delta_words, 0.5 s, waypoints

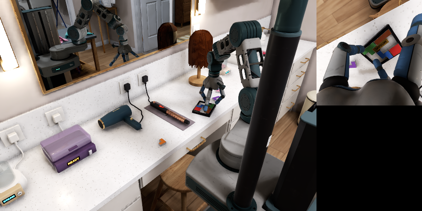R 279 721 1146, 0 100 0, -90 0 44, 41, tips 0 -31 157, 124 0 138, 0 30 157, -124 0 138. Base. Camera 774, -2 54 84, 100 4 0

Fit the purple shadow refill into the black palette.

R right 30 up 5 away 59 ccw 32 open 4t500499500i500500500m500503500r501500501
